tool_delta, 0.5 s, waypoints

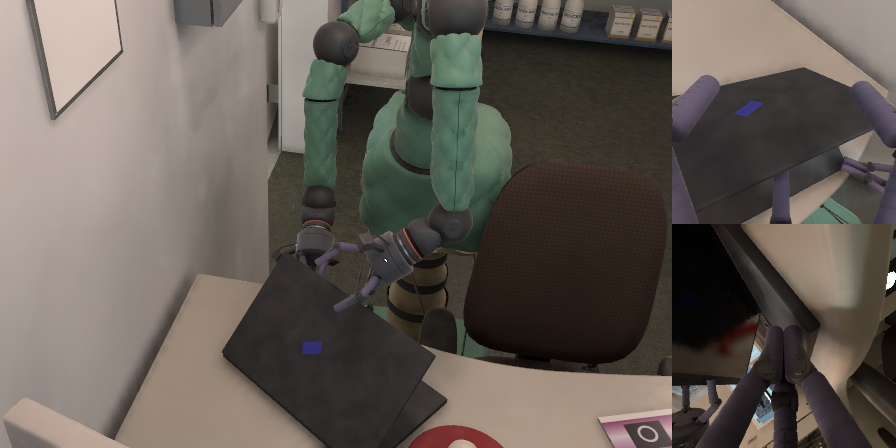R -8 1066 1167, -5 39 -92, -7 92 39, 2. L 33 888 985, -81 56 -16, -54 -61 58, 102. Camera 1835, 3 60 80, 100 -4 0

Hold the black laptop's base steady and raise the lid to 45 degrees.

R497497498495500501540 L496498497500499499500
